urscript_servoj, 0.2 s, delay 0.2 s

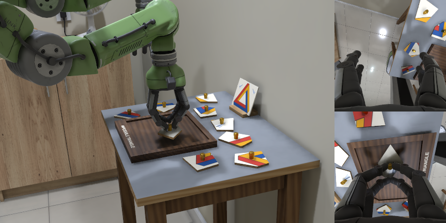R joints -26 -17 47 71 135 126 -14, 414 -37 55, 0 -2 -100, -100 8 0, 6, tips 18 -11 146, 18 11 146, -18 6 144, -18 -6 144. L joints 15 -27 81 51 132 132 -140, 455 295 145, 0 0 -100, 22 -98 0, 126, tips 18 74 147, 18 -74 147, -18 -74 147, -18 74 147. Torso joints 789. Base. Camera 171 -955 462, 24 90 -37, 96 -28 -6
servoj([-0.4576, -0.3050, 0.8263, 1.2342, 2.3507, 2.2002, -0.2462]) # right
rq_move(243) # right
set_thumb([0.018, -0.011, 0.146]) # right
set_index([0.018, 0.011, 0.146]) # right
set_middle([-0.018, 0.006, 0.144]) # right
set_ring([-0.018, -0.006, 0.144]) # right
servoj([0.2574, -0.4730, 1.4136, 0.8859, 2.3027, 2.3016, -2.4515]) # left
rq_move(0) # left
set_thumb([0.018, 0.074, 0.147]) # left
set_index([0.018, -0.074, 0.147]) # left
set_middle([-0.018, -0.074, 0.147]) # left
set_ring([-0.018, 0.074, 0.147]) # left
set_torso([0.789])
set_base([0.000, 0.000, 0.0000])

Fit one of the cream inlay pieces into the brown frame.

servoj([-0.6054, -0.0003, 0.7362, 0.9492, 2.4323, 2.0784, -0.6552]) # right
rq_move(255) # right
set_thumb([0.018, -0.004, 0.143]) # right
set_index([0.018, 0.001, 0.142]) # right
set_middle([-0.018, 0.001, 0.142]) # right
set_ring([-0.018, -0.001, 0.142]) # right
servoj([0.2582, -0.4754, 1.4152, 0.8874, 2.3031, 2.3027, -2.4527]) # left
set_base([0.000, 0.000, -0.0001])
